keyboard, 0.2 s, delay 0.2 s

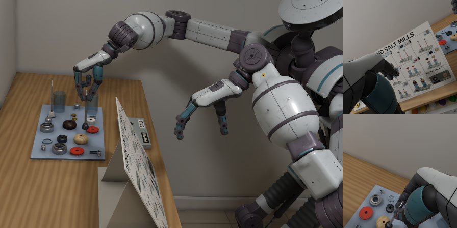R -221 627 1432, 3 97 -24, -99 -1 -17, 0, tips 21 49 153, 25 69 155, 9 55 80. L 164 557 1125, 0 100 0, 95 0 31, 119, tips 22 14 152, 30 -130 154, 6 -130 154. Base. Camera 809, 6 42 91, 99 -13 0

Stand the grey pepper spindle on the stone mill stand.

R> d43 f6 w17 q6
